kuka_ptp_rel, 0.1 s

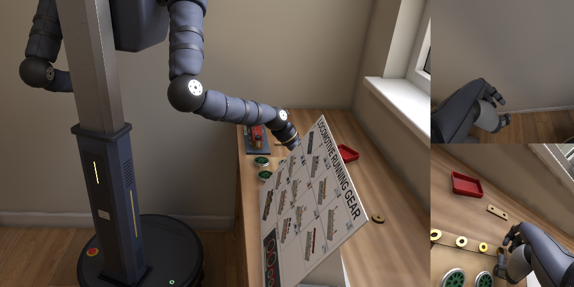R joints -46 14 39 97 0 -45 67, 103 -614 774, 1 -5 -100, 14 -99 5, 9, tips 17 30 105, 18 65 106, 7 43 73, -10 40 65, -21 39 58. L joints -46 -8 11 114 -27 -39 50, 203 317 749, 0 0 -100, -70 -72 0, 10, tips 15 -29 124, 15 -64 126, 6 -44 74, -10 -40 66, -22 -39 59. Torso joints 822. Base. Camera -894 -719 1418, 80 34 -49, 40 -92 1

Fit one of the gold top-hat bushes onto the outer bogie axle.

R: PTP_REL {A1 0.02, A2 0.03, A3 0.00, A4 -0.20, A5 0.03, A6 0.17, A7 -0.01}
R: GRIP(15.3)
